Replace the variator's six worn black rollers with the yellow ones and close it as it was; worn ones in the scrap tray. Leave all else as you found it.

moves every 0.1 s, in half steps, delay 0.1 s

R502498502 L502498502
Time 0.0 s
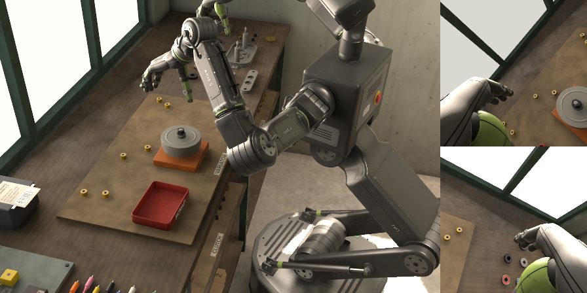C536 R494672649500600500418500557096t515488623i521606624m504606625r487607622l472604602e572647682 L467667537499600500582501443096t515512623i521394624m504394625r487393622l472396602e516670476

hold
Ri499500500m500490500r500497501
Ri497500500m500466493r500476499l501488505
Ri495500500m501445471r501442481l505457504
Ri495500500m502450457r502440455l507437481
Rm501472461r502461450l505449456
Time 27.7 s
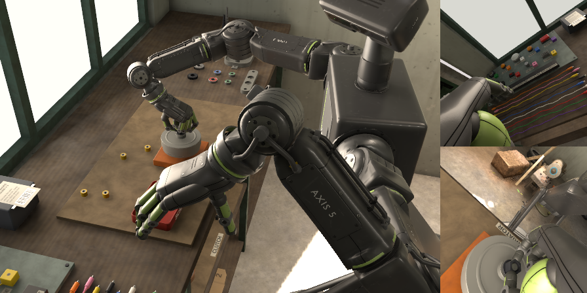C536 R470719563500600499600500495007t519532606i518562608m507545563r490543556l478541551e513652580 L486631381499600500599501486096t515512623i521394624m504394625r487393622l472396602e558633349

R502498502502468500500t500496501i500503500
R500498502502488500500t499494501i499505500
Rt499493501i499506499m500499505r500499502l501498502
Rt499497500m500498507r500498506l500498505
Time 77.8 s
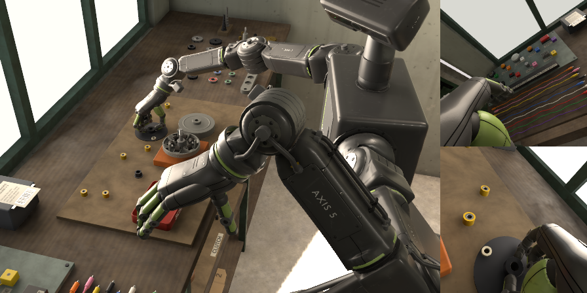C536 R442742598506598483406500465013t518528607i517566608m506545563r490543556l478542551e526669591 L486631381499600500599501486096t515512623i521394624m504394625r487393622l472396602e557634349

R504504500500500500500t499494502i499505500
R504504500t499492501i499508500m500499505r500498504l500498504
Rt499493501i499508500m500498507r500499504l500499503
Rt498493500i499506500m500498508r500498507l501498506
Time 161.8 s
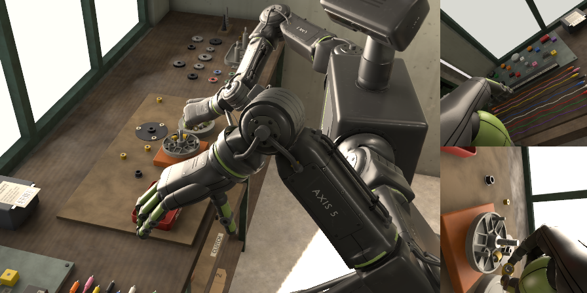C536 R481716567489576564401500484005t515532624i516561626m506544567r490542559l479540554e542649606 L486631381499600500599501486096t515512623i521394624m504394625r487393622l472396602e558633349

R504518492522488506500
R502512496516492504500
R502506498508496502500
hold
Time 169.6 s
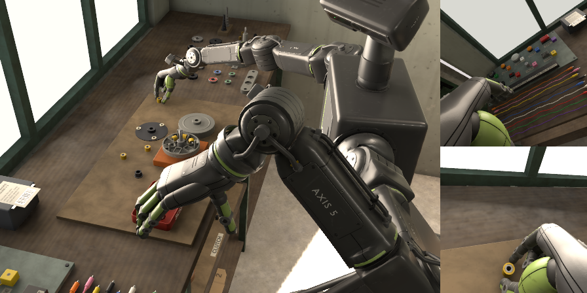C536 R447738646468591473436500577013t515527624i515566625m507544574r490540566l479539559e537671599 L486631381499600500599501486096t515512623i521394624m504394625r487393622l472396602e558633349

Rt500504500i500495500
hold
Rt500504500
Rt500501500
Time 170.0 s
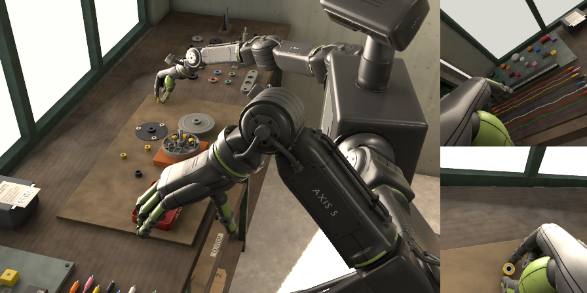C536 R446738646468591473436500577008t515530624i515563626m507544574r490540566l479539559e536671599 L486631381499600500599501486096t515512623i521394624m504394625r487393622l472396602e558633349

Rt500505499i501493498m500500498r500501499l500500499
Rt500507498i501492497m500500497r500500497l500500497
Ri501493498m500500497l501500497
Rm500500497r500500497
Rm500500497r500500497l501501498
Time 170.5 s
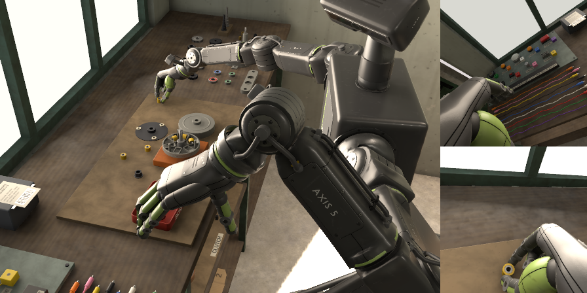C536 R447738646468591473436500577005t516532624i516560625m507544572r490540563l479539557e536671599 L486631381499600500599501486096t515512623i521394624m504394625r487393622l472396602e558633349

Rm500500497l500500498
Rm500500497r500500497l500500498
Rm500500497l500500498
R500496498
R500486496m500500497r500501498l500501498
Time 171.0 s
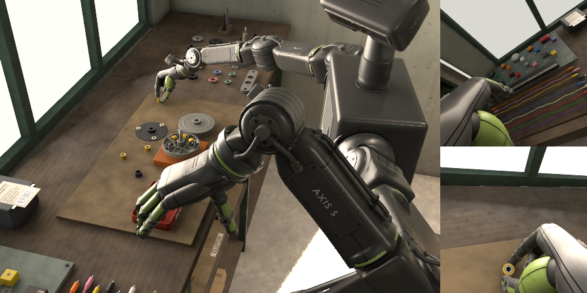C536 R447738646468591473436500577005t516532624i516560625m507544567r490540560l479540554e536671599 L486631381499600500599501486096t515512623i521394624m504394625r487393622l472396602e558633349

R502460490t501505499i501495499
R506438478t500503499i500497499m500500499r499502500l500501500e543438539
R509430454m499500502l500500501e547426541
R513432432502498498500r500501502l500500502e551424533
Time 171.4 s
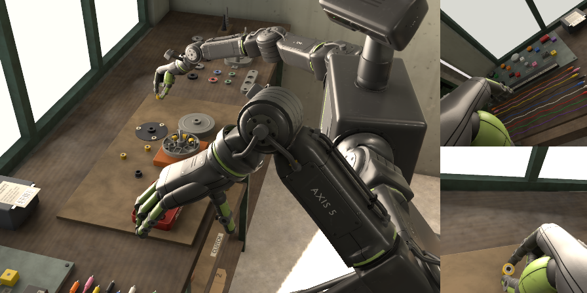C536 R446731644468591473436500577006t515532624i516561625m507544565r490541558l478541552e542663604 L486631381499600500599501486096t515512623i521394624m504394625r487393622l472396602e558633349

R514442414502496496500
R512454402502494496500t501504499i501496499m500500501
R512464396506492494500i501495499
R512470394510488490500t501505499i501494499r500500499l501500499
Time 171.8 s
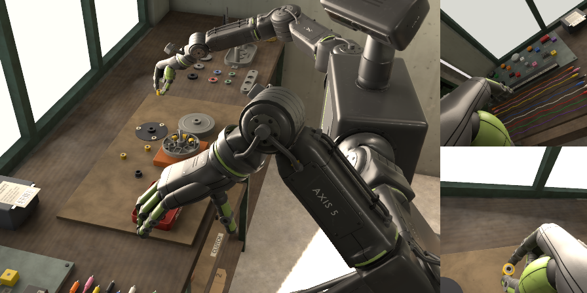C536 R449719626471592474434500575006t515532624i516561625m506544567r490542560l478541554e552650610 L486631381499600500599501486096t515512623i521394624m504394625r487393622l472396602e558633349

R512476396512484486500t501506499m500500499
R510482398514480486500m500500498r499500498e486482494
R508486402518478484500i501493498l500500499
R508492412522476482500t501507499
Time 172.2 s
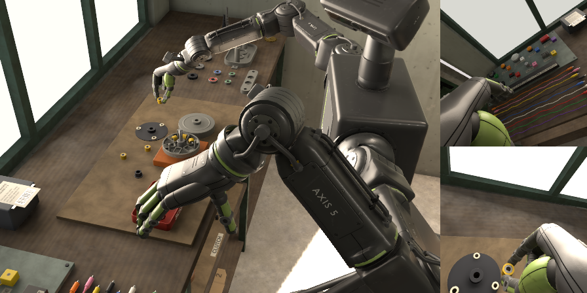C536 R452714604482596481426499567005t516532624i516560626m506544566r490542559l479541553e552647610 L486631381499600500599501486096t515512623i521394624m504394625r487393622l472396602e558633349

R508496422522474484500
R509496430524474483500
R509498438524476485500t500505498i500494498e460480479
R507500444524476487500t500504499i500496499e462484479
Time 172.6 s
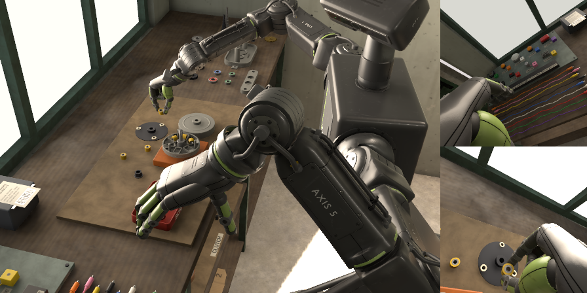C536 R454713587497600496414499552005t516532624i516560626m506544565r490542558l478541553e545644607 L486631381499600500599501486096t515512623i521394624m504394625r487393622l472396602e558633349

R507500450526476487500t500503499i500497499m500500502r500500501l500500501e464488479
R507502454526476487500t501504499r500500502l501499502e463486477
R507504458526476489500m500500502
R507504460526476491500i501496499
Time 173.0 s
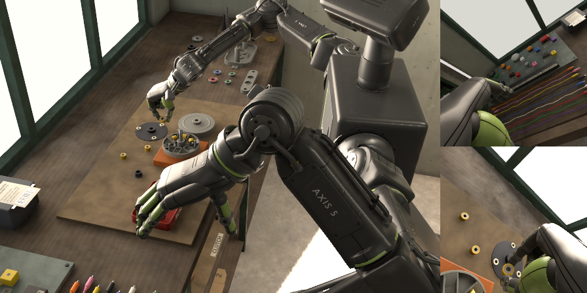C536 R455714576505599516406499535006t516531624i515561625m506544567r490542559l478541554e536641602 L486631381499600500599501486096t515512623i521394624m504394625r487393622l472396602e558633349

R507504464526474493500t500504499m500500501
R509506466528474493500
R509508470528476495500
R509508472528476497500
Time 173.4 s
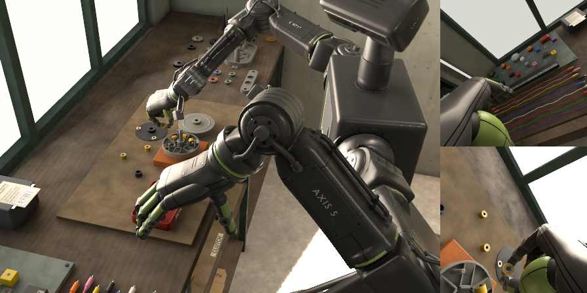C536 R457715568505592539401500514006t516532624i516561626m506544568r490542560l479540555e528639596 L486631381499600500599501486096t515512623i521394624m504394625r487393622l472396602e558633349

R509508474528476499500
R509508476528476499500
R510510480528476501500e480518482
R510512484528476501500e486522490
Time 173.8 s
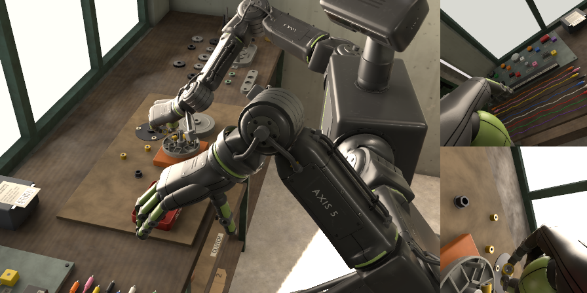C536 R458717563498583556400499498006t516532624i516561626m506544568r490542560l479540555e524639592 L486631381499600500599501486096t515512623i521394624m504394625r487393622l472396602e558633349

R510512488526476503500e488524490
R510512490524478503500e492526494
R508510494518484504500e498530500
R506504498512490504500e502522504
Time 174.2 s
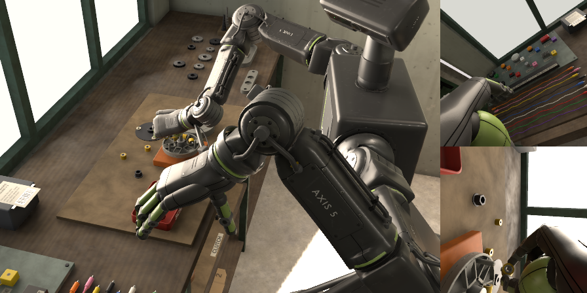C536 R459719560486569571402500481006t516532624i516561626m506544568r490542560l479540555e521645590 L486631381499600500599501486096t515512623i521394624m504394625r487393622l472396602e558633349

R504502502506494502500
hold
hold
hold
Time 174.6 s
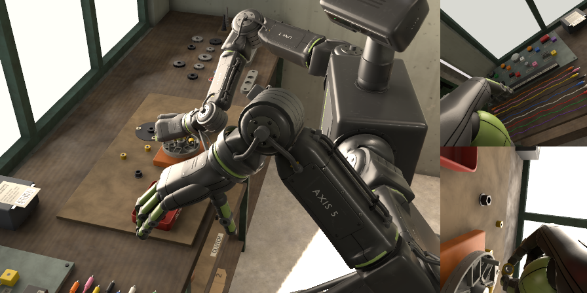C536 R459720560481565574403499475006t516532624i516561626m506544568r490542560l479540555e521648590 L486631381499600500599501486096t515512623i521394624m504394625r487393622l472396602e558633349

R504504500
R508512498
R508520498502500500500
R506522500
R504518500
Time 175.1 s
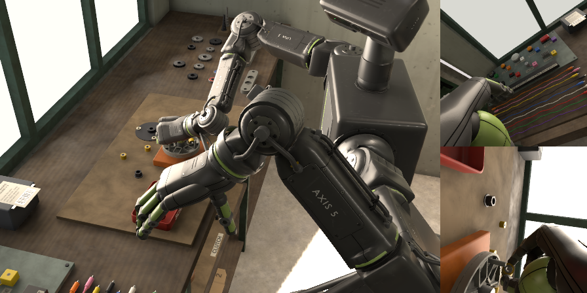C536 R460723559481564574403500476006t516532624i516561626m506544568r490542560l479540555e520650589 L486631381499600500599501486096t515512623i521394624m504394625r487393622l472396602e558633349

R504510502
R502502506
R500500508
R500498508
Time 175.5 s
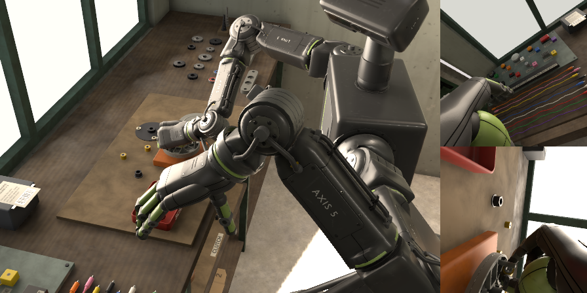C536 R461725560481564574403500476006t516532624i516561626m506544568r490542560l479540555e520651589 L486631381499600500599501486096t515512623i521394624m504394625r487393622l472396602e558633349

R500498508t501503499i500497499
R500498506t500501500i500499500
R498498504t500499500i500501500
Rt500497500i500503500
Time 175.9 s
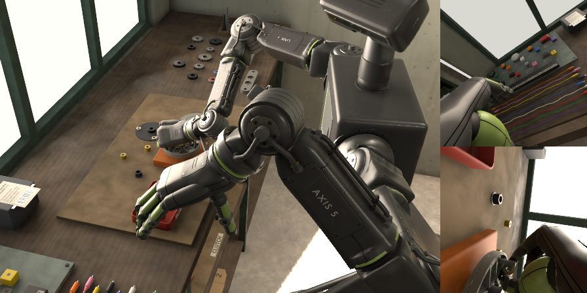C536 R460725561481564574403500475006t516531624i516561626m506544568r490542560l479540555e521651590 L486631381499600500599501486096t515512623i521394624m504394625r487393622l472396602e558633349

Rt500496500i500505500
hold
Rm500500502r500500502l500500502
hold
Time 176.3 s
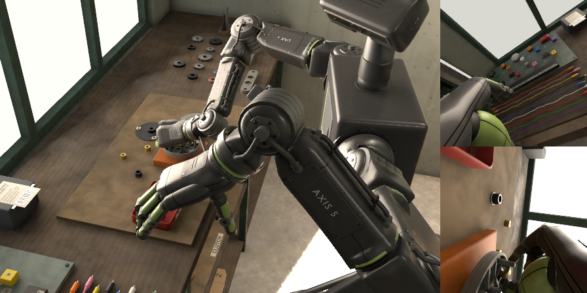C536 R460725561481564574403500476012t516528624i516565626m506544568r490542560l479540555e521651590 L486631381499600500599501486096t515512623i521394624m504394625r487393622l472396602e558633349

Rm500500502
Rr500499501
hold
Rt499499500
R504498500
hold
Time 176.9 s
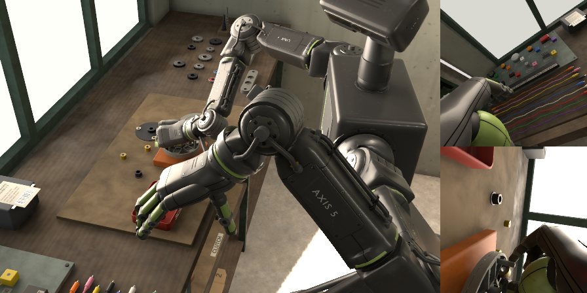C536 R460725561481564574403500476012t515528624i516567626m506544570r490541563l478540557e521651590 L486631381499600500599501486096t515512623i521394624m504394625r487393622l472396602e558633349

hold
hold
Rt500498501
R502496502
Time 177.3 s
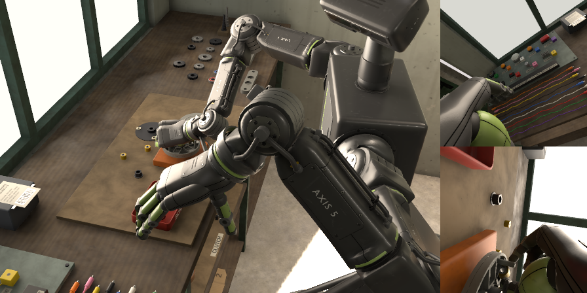C536 R460725561481564574403500476012t515528624i516567626m506544570r490541563l478540557e521651590 L486631381499600500599501486096t515512623i521394624m504394625r487393622l472396602e558633349

R502490502t501498501
R500482502t501499500
R496470502
R494466500i499500500m500500501r500500501l500499501e500476500
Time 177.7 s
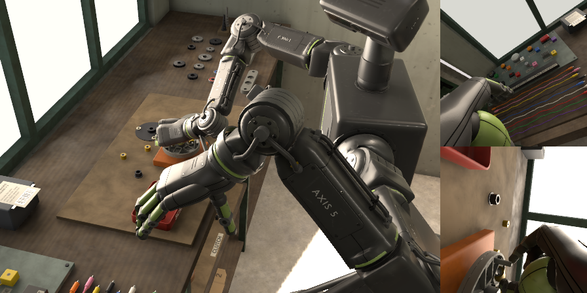C536 R460724561481564574403500476014t515526625i516567626m506544570r490541563l478540557e521650590 L486631381499600500599501486096t515512623i521394624m504394625r487393622l472396602e558633349

R494476500t500501500m500500502r500500502l500500501
R496486498l500500502
Rm500500502r500500502
R500496502498500500500m500500502
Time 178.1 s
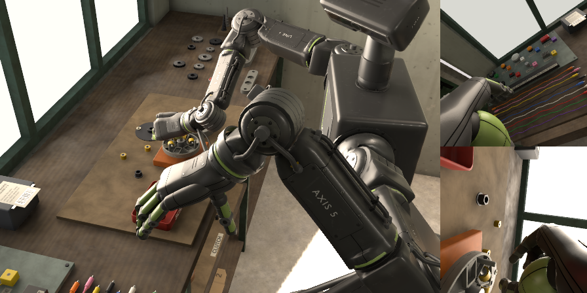C536 R458719560481564574403500476013t516527625i515567626m507544572r490541564l478539558e521647590 L486631381499600500599501486096t515512623i521394624m504394625r487393622l472396602e558633349

R498496504496500498500r500500501l501500501
R488496508484502496500m500500502
R470494513464502491500
R450494521446502485500
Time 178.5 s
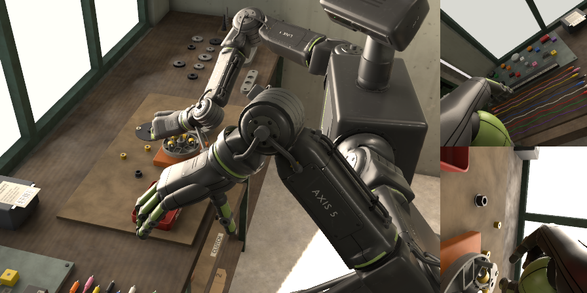C536 R457718561483569571403500476013t516527625i515567626m507543574r490541565l479539559e522646591 L486631381499600500599501486096t515512623i521394624m504394625r487393622l472396602e558633349

R433498527428504482500
R425502528422506482500e526514521
R427506526424506486500e510542508
R432514523430504487500e494566494
